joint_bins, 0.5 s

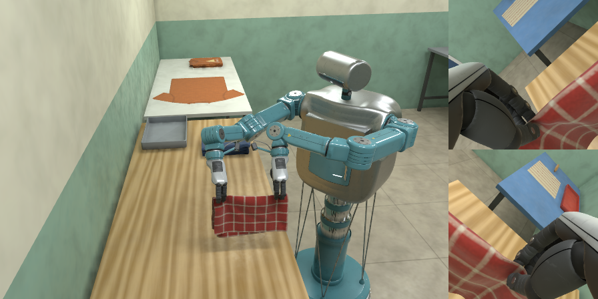R joints 87 6 -35 39 59 -78 -31, 682 -103 271, 1 1 -100, 64 76 1, 0, tips 16 38 123, 21 53 124, 4 54 124. L joints 101 1 -87 79 62 -115 119, 531 25 269, 1 1 -100, -65 -76 -1, 0, tips 16 -38 123, 20 -54 125, 4 -54 124. Torso joints 318. Base. Camera 1413 667 1018, -62 -63 -46, -71 71 -2

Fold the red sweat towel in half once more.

128 128 128 129 128 128 128 0 128 128 128 128 128 128 128 128 128 128 128 128 128 128 128 128 0 128 128 128 128 128 128 128 128 128 128 128 128 128
